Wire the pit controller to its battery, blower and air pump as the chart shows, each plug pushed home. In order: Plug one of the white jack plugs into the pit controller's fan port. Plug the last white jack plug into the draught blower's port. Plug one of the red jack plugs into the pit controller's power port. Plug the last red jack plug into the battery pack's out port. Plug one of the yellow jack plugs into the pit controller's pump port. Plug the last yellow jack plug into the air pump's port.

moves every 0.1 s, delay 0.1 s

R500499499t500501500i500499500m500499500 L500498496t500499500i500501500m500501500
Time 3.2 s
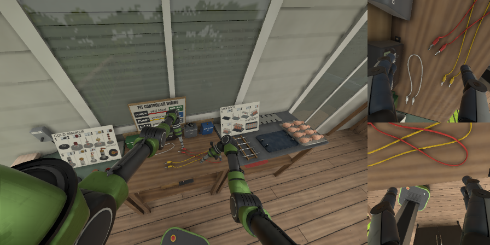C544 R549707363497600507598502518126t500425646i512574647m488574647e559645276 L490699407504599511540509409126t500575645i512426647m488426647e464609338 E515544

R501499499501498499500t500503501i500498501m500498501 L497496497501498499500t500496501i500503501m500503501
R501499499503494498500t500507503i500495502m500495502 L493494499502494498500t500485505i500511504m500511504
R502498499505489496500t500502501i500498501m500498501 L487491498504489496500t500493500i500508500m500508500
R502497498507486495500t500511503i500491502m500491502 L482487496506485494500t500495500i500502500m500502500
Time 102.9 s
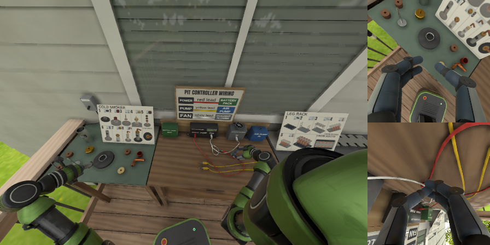C546 R588695359451581531467515407000t500499642i512501644m488500644e551659262 L376647316476582553582488556023t500520645i512480647m488480647e428658236 E483546

R500510496t500512494i500490495m500490495
R500513496t500509495i500492496m500492496
R500512497t500507496i500494497m500493497
R500508499t500507497i500494498m500494497
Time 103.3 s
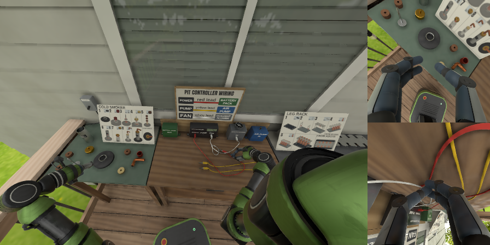C546 R588698358451581531467515407000t500498643i512501645m488501645e551659262 L376647316476582553582488556023t500520645i512480647m488480647e428658236 E483546

R501504499t500506497i500495498m500495497
R507502497500499500500t500506498i500495498m500495498
R514500495500498500500t500505498i500496498m500495498
R520500495500497500500m500496498
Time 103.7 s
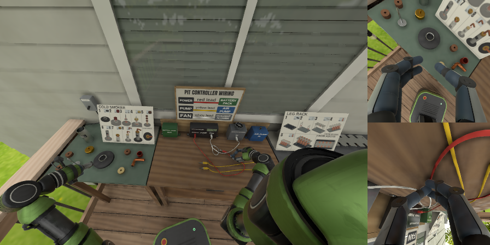C546 R588699358451581531467515407000t500497643i512502645m488501645e551659262 L376647316476582553582488556023t500520645i512480647m488480647e428658236 E483546

R523500496500496500500m500495498
R523500498500496500500
R524500500500496500500t500505498m500496498
R523500502500496500500
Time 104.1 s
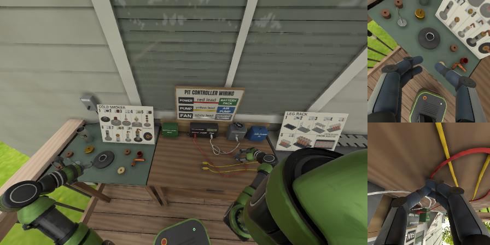C546 R595699357449581529470515406000t500497643i512502645m488501646e555659265 L376647316476582553582488556023t500520645i512480647m488480647e428658236 E483546

R523499505500496500500
R522500507500496499500
R522500509500496499500
R521500510500496500500
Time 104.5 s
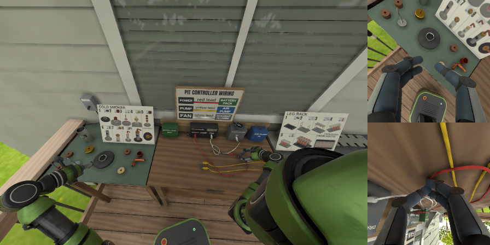C546 R602699358448581526475515404000t500497644i512502645m488502646e562657270 L376647316476582553582488556023t500520645i512480647m488480647e428658236 E483546

R520500512500496500500
R519500513500497500500
R517498513500497500500t500504498
R511491509t500501499i500499499m500499499
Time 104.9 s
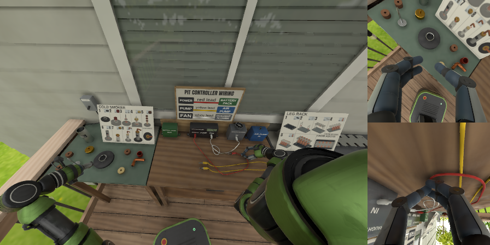C546 R610699363447581524479515403000t500497644i512502645m488502646e571654277 L376647316476582553582488556023t500520645i512480647m488480647e428658236 E483546

R505484505500499499500t500496501i500503501m500504500
R497483501499499496500t500488502i500511501m500512501
R492485498498499492500t500493502i500507501m500507501
R485490497495499487500t500489501i500512501m500512501
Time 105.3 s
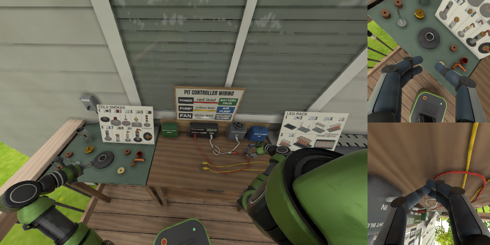C546 R611696364447582522481514403000t500494644i512505646m488505646e572653278 L376647316476582553582488556023t500520645i512480647m488480647e427658236 E483546

R481493496494499484500t500496500i500505500m500505500
R479494496493499481500t500492500i500508500m500508500
R478495495492499480500t500496500i500504500m500504500
R478494495492499479500t500495500i500505500m500505500
